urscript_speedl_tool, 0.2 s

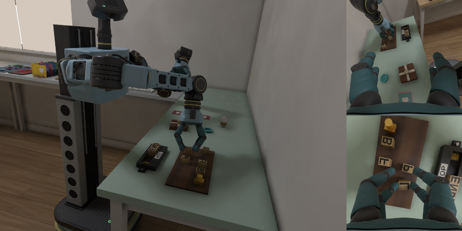R 84 370 695, -2 93 -37, -100 0 6, 34, tips 19 -25 131, 19 25 131, -19 19 132, -19 -20 132. L 39 220 1038, -14 56 -82, -91 26 33, 112, tips 19 66 131, 19 -66 131, -19 -66 131, -19 66 131. Camera 428, 3 35 94, 100 -8 0

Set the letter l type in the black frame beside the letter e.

speedl(in_tool([0.046, 0.106, -0.048, -0.06, 0.00, 0.16]), a=5) # right
rq_move(176) # right
set_thumb([0.000, 0.000, 0.000]) # right
set_index([0.000, 0.000, 0.000]) # right
set_middle([0.000, 0.000, 0.000]) # right
set_ring([0.000, 0.000, 0.000]) # right
speedl(in_tool([0.000, 0.000, 0.000, 0.00, 0.00, 0.00]), a=5) # left
rq_move(0) # left
set_thumb([0.000, 0.000, 0.000]) # left
set_index([0.000, 0.000, 0.000]) # left
set_middle([0.000, 0.000, 0.000]) # left
set_ring([0.000, 0.000, 0.000]) # left
